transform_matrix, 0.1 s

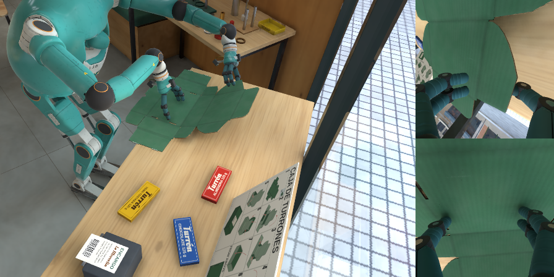R 516 -42 21, 38 3 -92, 1 100 4, 112, tips 0 -65 145, 12 63 147, -12 63 146. L 724 115 93, 40 -60 -70, 23 80 -55, 46, tips 0 32 129, 12 -31 131, -12 -31 131. Base. Camera 932 -1085 959, -17 69 -70, 94 33 10
right matrix: -0.924 0.006 0.383 0.516 0.020 0.999 0.032 -0.042 -0.382 0.037 -0.923 0.021; gripper: 0.112; thumb: 0.000 -0.065 0.145; index: 0.012 0.063 0.147; middle: -0.012 0.063 0.146
left matrix: -0.888 0.235 0.396 0.724 -0.055 0.800 -0.598 0.115 -0.457 -0.552 -0.697 0.093; gripper: 0.046; thumb: 0.000 0.032 0.129; index: 0.012 -0.031 0.131; middle: -0.012 -0.031 0.131
base: 0.000 0.000 0.000

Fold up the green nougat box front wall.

right matrix: -0.927 0.015 0.376 0.516 0.018 1.000 0.006 -0.043 -0.375 0.012 -0.927 0.007; gripper: 0.110; thumb: 0.000 -0.062 0.146; index: 0.012 0.064 0.147; middle: -0.012 0.063 0.147
left matrix: -0.867 0.358 0.346 0.704 0.129 0.832 -0.539 0.115 -0.481 -0.423 -0.768 0.110; gripper: 0.045; thumb: 0.000 0.030 0.128; index: 0.012 -0.032 0.131; middle: -0.012 -0.032 0.131
